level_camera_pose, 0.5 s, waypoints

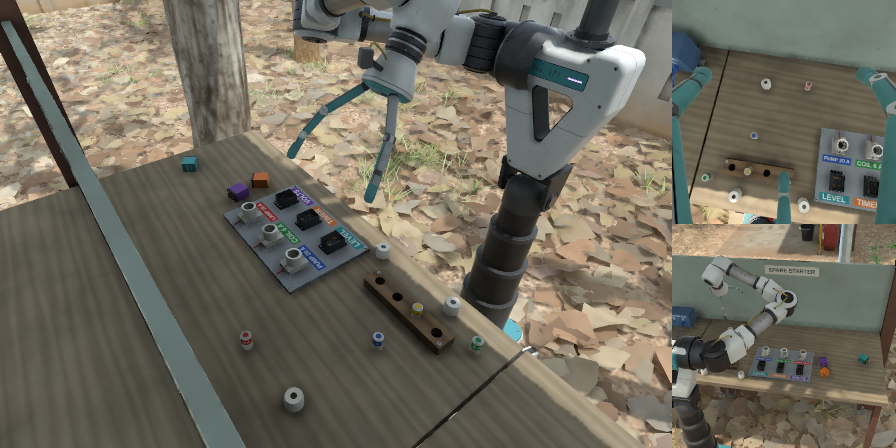R 19 388 564, -41 81 -42, -34 29 89, 175, tips 0 -96 200, 83 48 200, -83 48 200. Base. Camera 775, 0 65 76, 100 -1 0
R505597391459581458466529589175t500500500i500500500m500500500 B500500500

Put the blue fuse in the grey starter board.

R504630391
